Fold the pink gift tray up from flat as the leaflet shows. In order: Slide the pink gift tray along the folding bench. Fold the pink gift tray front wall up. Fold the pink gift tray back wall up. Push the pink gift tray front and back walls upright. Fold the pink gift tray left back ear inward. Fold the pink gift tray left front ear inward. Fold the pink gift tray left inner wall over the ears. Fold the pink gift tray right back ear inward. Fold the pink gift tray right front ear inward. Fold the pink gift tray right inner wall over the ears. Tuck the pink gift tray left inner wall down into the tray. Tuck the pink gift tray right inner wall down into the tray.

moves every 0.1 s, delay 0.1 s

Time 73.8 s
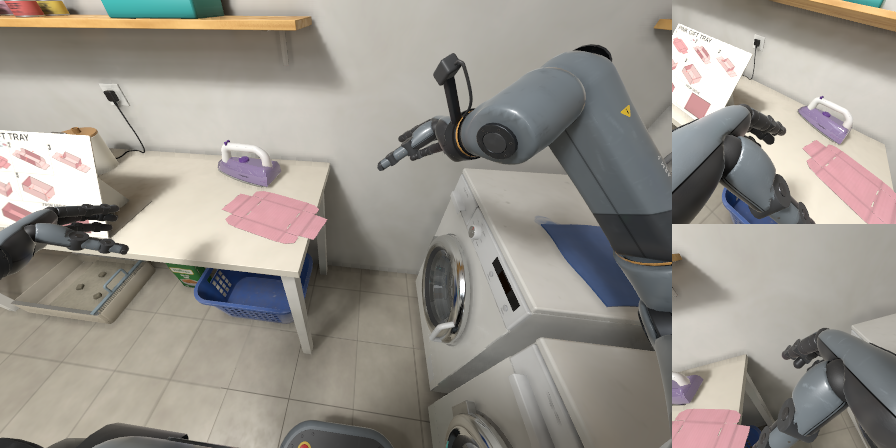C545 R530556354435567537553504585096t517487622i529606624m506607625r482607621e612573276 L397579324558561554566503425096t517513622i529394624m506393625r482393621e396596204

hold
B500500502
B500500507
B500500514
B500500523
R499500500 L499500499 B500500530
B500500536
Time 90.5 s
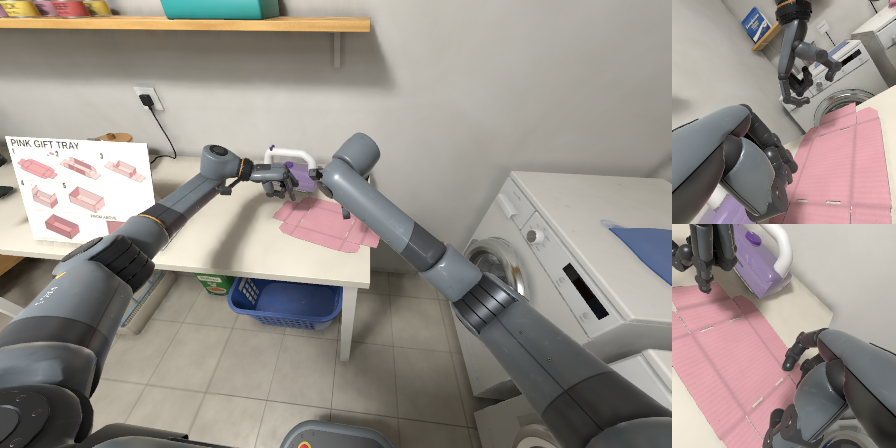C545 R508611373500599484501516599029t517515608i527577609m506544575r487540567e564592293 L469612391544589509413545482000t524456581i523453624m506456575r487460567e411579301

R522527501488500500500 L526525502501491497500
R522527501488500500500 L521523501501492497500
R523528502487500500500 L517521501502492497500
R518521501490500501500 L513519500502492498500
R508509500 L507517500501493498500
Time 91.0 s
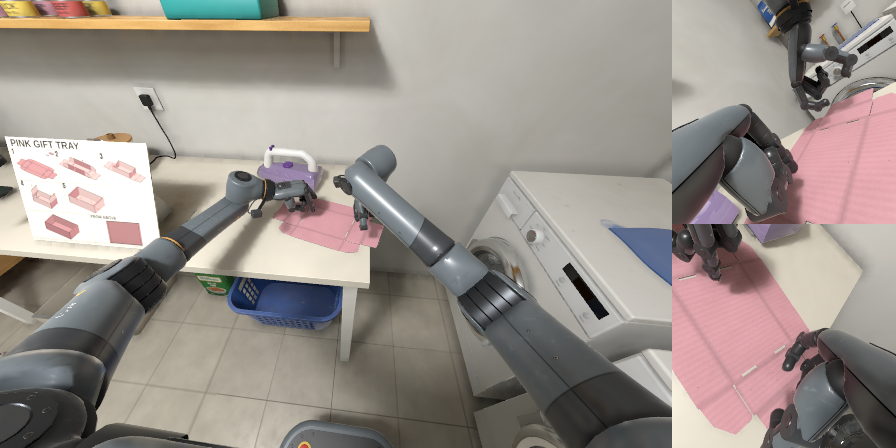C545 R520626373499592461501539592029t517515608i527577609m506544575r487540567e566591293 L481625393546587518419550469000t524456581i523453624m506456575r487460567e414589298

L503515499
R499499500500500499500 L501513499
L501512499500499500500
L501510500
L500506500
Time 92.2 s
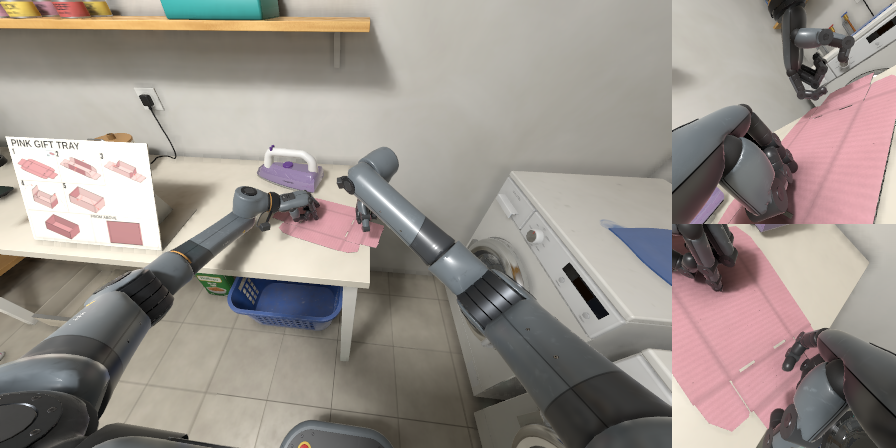C545 R521627373499591459501541591029t517515608i527577609m506544575r487540567e566591294 L483632393547586521422551465000t524456581i524453624m506456575r487460567e416594295

R502520501
R501513501
R500507501
hold
Ri500502501
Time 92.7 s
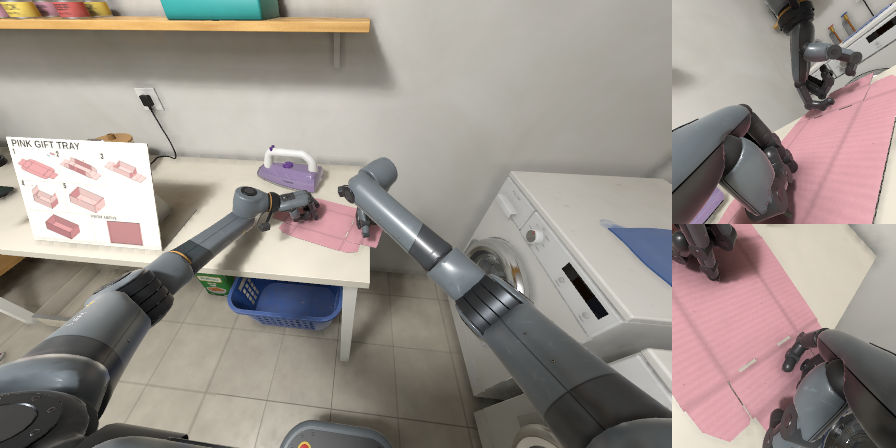C545 R522633374499592460501540592028t517515608i527576608m506544575r487540567e566593293 L483632393547586521422551465000t524456581i524452624m506456575r487460567e416594296

Ri500503501
R500505498 L500503499
R500505494498499500500i500504501 L500503494500499500500
R500504490498498500500 L499504488500498500500i500502499
R500504485498496500500 L498503483500497500500
R500505483498496499500i500500501 L497503479500497501500
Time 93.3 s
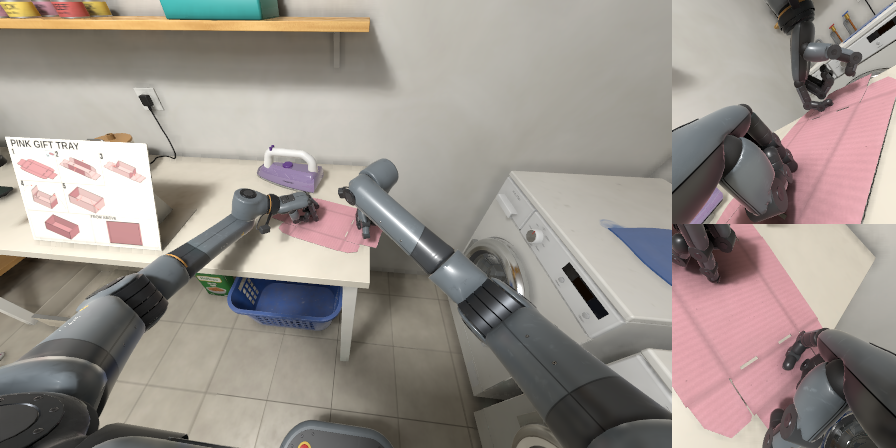C545 R522633372499592461500539592030t517515608i527579609m506544575r487540567e567594291 L483632391547586522422552464000t524456581i524451624m506456575r487460567e413595293

R500505481498496499500 L497504476499496501500e480506478
R500505480497495500500 L497504474499496500500i500505498
R500505478497495500500i500499501 L497503473500496500500i500506498
R500505477498495499500 L497503472500495500500
R500505477498494499500i500498501 L497503471499495500500i500504498
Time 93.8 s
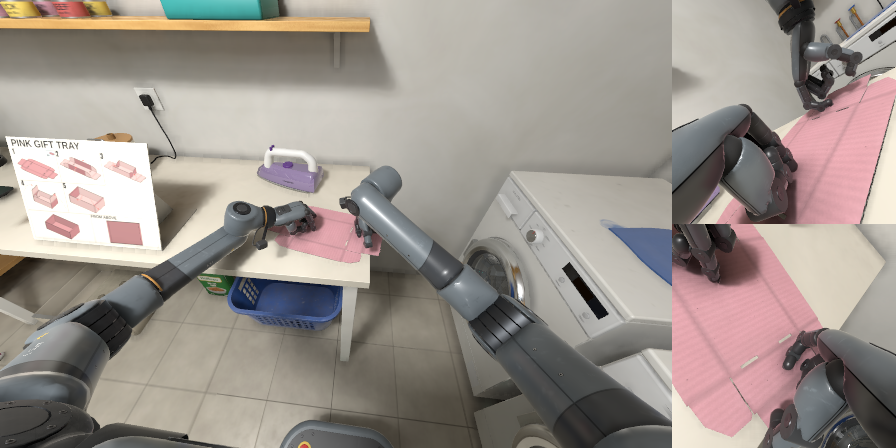C545 R522633363502592461492539592030t517515608i527579609m506544575r487540567e572600286 L481632378545586526425552458000t524456581i524452624m506456575r487460567e402597281

R500505477497494499500e510507491 L497503470499495501500
R499505477497495499500i500498501e510506491 L497503471500495501500
R499505477497495499500 L497503471500496500500i500502499
R499505478497495500500 L497503472499496500500
R499505479497495500500 L497503473499496500500
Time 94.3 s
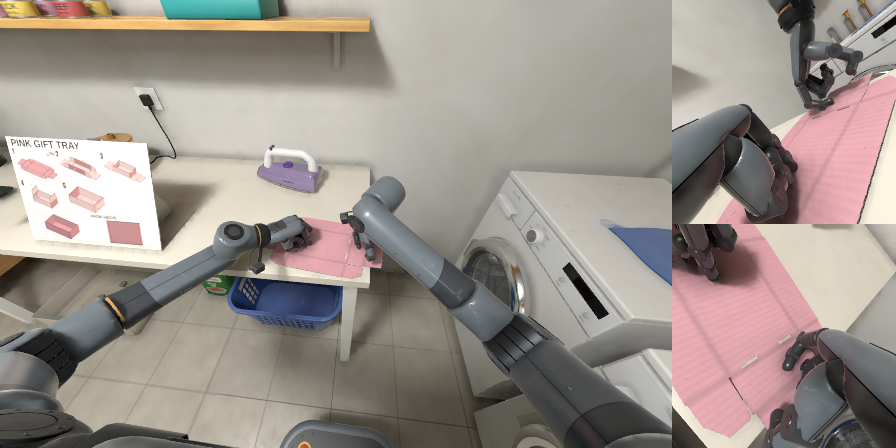C545 R521633352507592462484539591029t517515608i527578609m506544575r487540567e577604281 L480632363542586530430552451000t524457581i524453624m506456575r487460567e391594269

R500505481497495499500i500499501 L497503475499496500500
R500505482497495499500 L498503478500497500500
R499505484498496499500 L498503481500497500500
R499505487498497499500 L498503484499497501500
R500505491 L499503490
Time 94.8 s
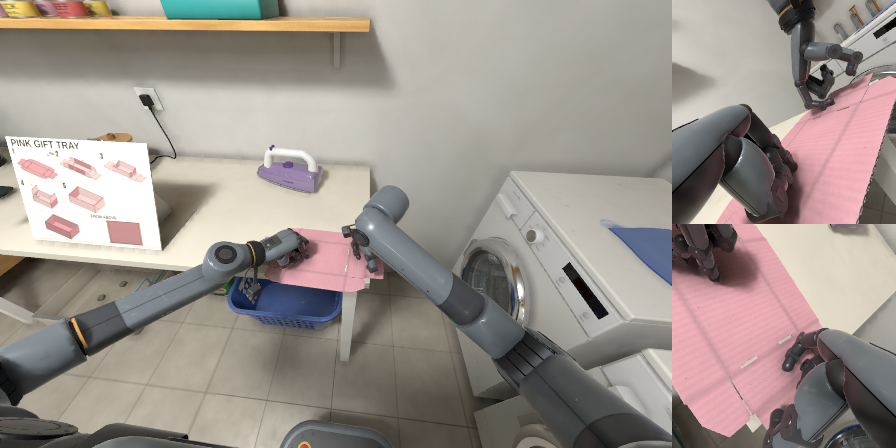C545 R521633343509592463476538589029t517515608i527577610m506544575r487540567e581607276 L479632351540585533434552446000t524457581i524453624m506456575r487460567e385589260

R501503496
R501493498
R501483498i500499500
R500484499i500500499
Ri500501499
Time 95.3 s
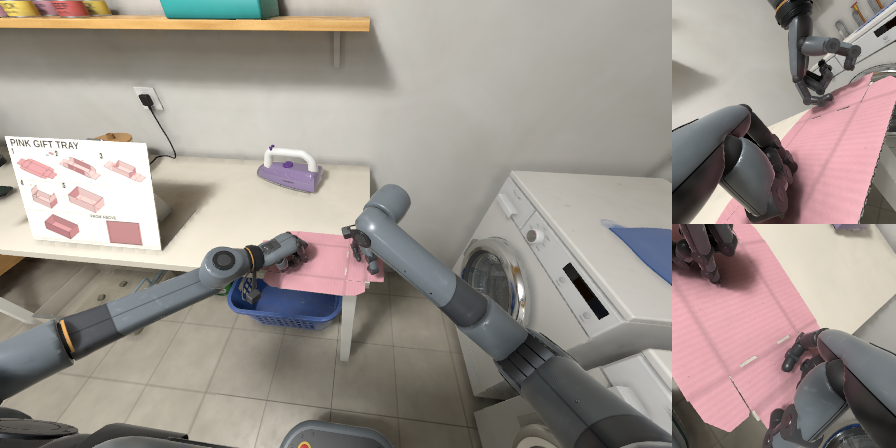C545 R521630340510592461475540588029t517515608i527577610m506544575r487540567e581607276 L478632348539586533435551444000t524457581i523453624m506456575r487460567e383586259

R500499501
hold
hold
hold
R492501510503500501500 L499504492500500500500
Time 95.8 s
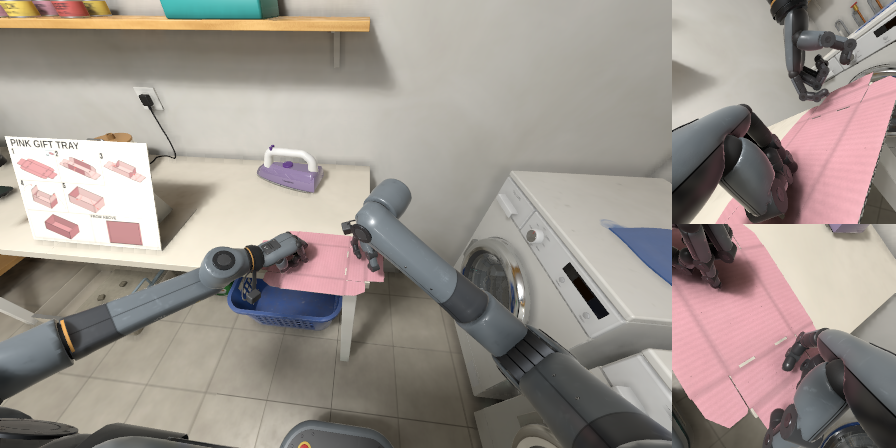C545 R521628341511591461475540588029t517515608i527577609m506544575r487540567e580606277 L478632348539586533435551444000t524457581i523453624m506456575r487460567e383586259

R485501520506500501500 L498505486500499500500
R483501523507501502500 L498505483
R482501524508501502500 L498505484
R483501524509501502500 L499505489501506502500
R482501524509501502500 L500504496503513504500
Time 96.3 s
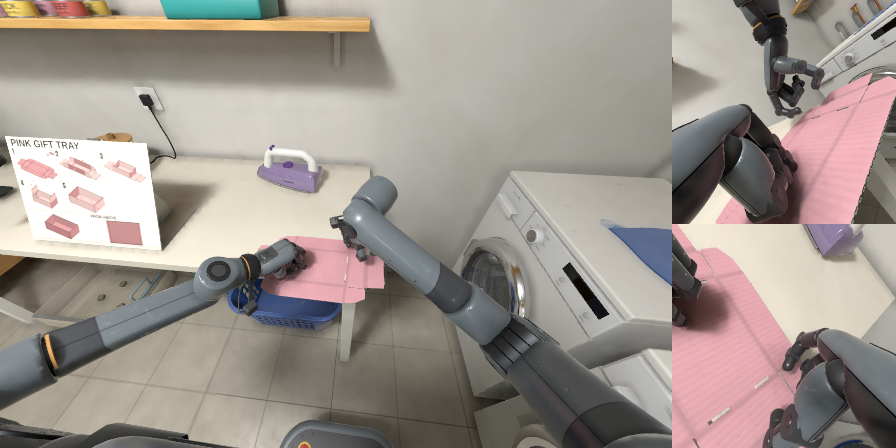C545 R513629352508595471475530592029t517515608i527578609m506544575r487540567e576604281 L478633342539586534435552445000t524457581i524452624m506456575r487460567e382586254

R482502524508501502500 L500504499505518504500
R482501525508501502500 L500504500506522505500e513521502
R483501524508501503500 L501504500506523506500
R484503522508500503500 L501504500506523506500
R490509514 L501505500505520505500
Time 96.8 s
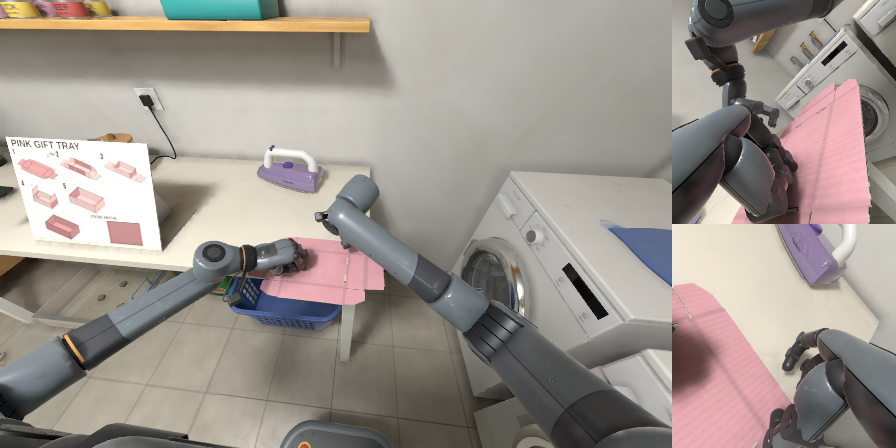C545 R504630365503599485476516596029t517515608i527578609m506544575r487540567e569602285 L478632342543586529416550477000t524457581i524452624m506456575r487460567e387594254

R496514505 L500505500504516504500
R500517501 L500505499502510503500
R500516500501500500500
R500510500
hold
